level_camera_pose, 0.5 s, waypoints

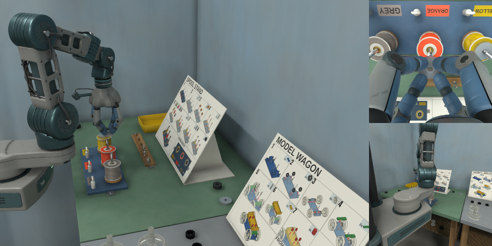R -278 584 1341, 1 100 1, 46 -1 89, 19, tips 0 -18 158, 18 0 157, 0 20 158, -21 0 156. Base. Camera 1544, 0 39 92, 100 0 0
R431646585501600501546499589019t500500500i500500500m500500500r500500500 B500500500

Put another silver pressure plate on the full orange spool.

R429648585500600500546500589004t500511495i487500493m500486493r512500495
